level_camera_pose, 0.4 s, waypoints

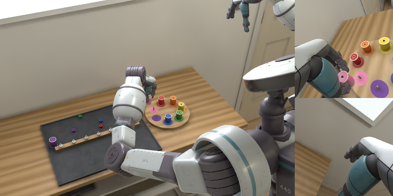R 439 741 1453, 0 100 0, -36 0 93, 119, tips 21 -14 152, 30 130 154, 6 130 155. L 15 1149 1374, -1 100 -1, -38 -1 -93, 24, tips 21 -36 152, 33 -80 155, 8 -81 154. Camera 1272, 0 64 77, 100 -1 0
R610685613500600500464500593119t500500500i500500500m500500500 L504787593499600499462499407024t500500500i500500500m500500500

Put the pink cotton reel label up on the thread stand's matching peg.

R610685613500600500463500593119 L511793596499600500461500408008t502480494i498512497m500509497
